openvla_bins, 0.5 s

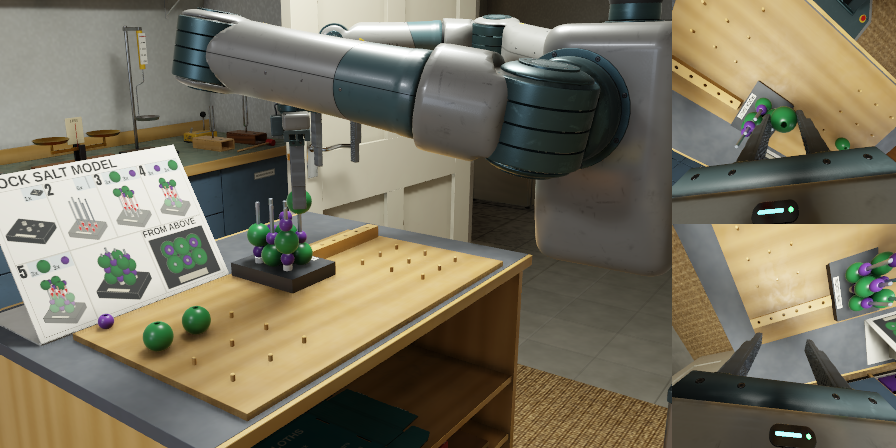R 2 -147 1564, 2 96 27, -90 14 -42, 80. L -70 -47 1302, 3 96 27, 9 26 -96, 46. Base. Camera 502, -2 -96 -27

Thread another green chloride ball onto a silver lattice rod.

128 128 129 128 128 128 159 126 110 154 129 127 127 85 128 128 128
